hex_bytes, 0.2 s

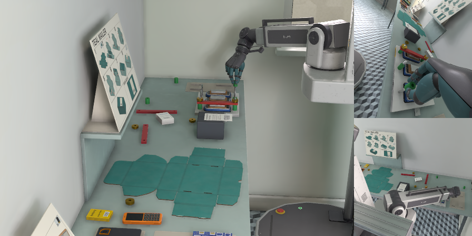R 287 848 2647, -4 100 -2, -58 -4 -82, 13, tips 15 32 122, 24 59 122, 6 62 123, -8 29 69, -17 31 61. Base. Camera 941, 0 37 93, 100 0 0

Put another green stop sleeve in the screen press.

8017FE841800800800FFF7F97EC8028008008008008008007F480D8227FB7FF818800800800
